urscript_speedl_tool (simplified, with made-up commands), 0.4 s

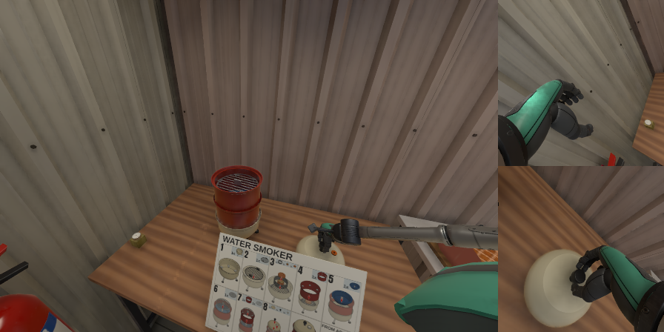R 314 598 452, 0 100 -1, 18 1 98, 34, tips 15 23 124, 23 72 125, 6 72 125, -10 41 66, -21 39 59. L -503 78 287, -21 92 31, 49 38 -79, 58, tips 15 -10 124, 21 -83 125, 4 -83 126, -13 -84 122, -27 -86 109. Base. Head -23 26. Camera 691, 1 47 89, 100 -1 0

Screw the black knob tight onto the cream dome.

right: speedl(in_tool([-0.001, 0.001, -0.002, -0.02, -0.02, -0.51]), a=5)
right: rq_move(160)
right: set_thumb([0.001, 0.000, -0.001])
right: set_index([0.000, 0.001, -0.001])
right: set_middle([0.000, 0.000, 0.001])
right: set_ring([0.000, 0.000, 0.000])
right: set_little([0.000, 0.000, 0.000])
left: speedl(in_tool([0.000, 0.000, 0.000, 0.00, 0.00, 0.00]), a=5)
left: rq_move(101)
left: set_thumb([0.000, 0.000, 0.000])
left: set_index([0.000, 0.000, 0.000])
left: set_middle([0.000, 0.000, 0.000])
left: set_ring([0.000, 0.000, 0.000])
left: set_little([0.000, 0.000, 0.000])
set_base([0.000, 0.000, 0.000])
set_head([0.00, 0.00])
